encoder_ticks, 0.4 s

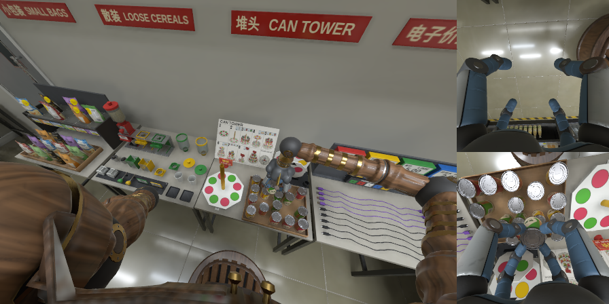R joints 45 74 -104 118 70 -86 41, 551 -127 211, -1 -1 -100, 82 58 -1, 45, tips 0 -33 178, 33 0 177, 0 32 177, -32 0 177. L joints 33 37 88 94 -37 -94 7, 80 782 27, 0 0 -100, 64 -77 0, 120, tips 0 70 179, 69 0 179, 0 -69 179, -69 0 179. Torso joints 453. Base. Camera 111 20 934, 63 15 -76, 23 -97 0
2560,2895,866,3393,2844,1070,2510,45,0,-33,178,33,0,177,0,32,177,-32,0,177,2422,2468,3049,3112,1626,977,2123,120,0,70,179,69,0,179,0,-69,179,-69,0,179,453,0,0,2048

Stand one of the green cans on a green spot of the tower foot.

2405,2877,914,3273,2853,1065,2548,30,0,-15,169,8,0,164,0,7,164,-7,0,164,2423,2468,3049,3112,1627,976,2123,121,0,70,179,70,0,179,0,-70,179,-70,0,179,453,0,0,2048
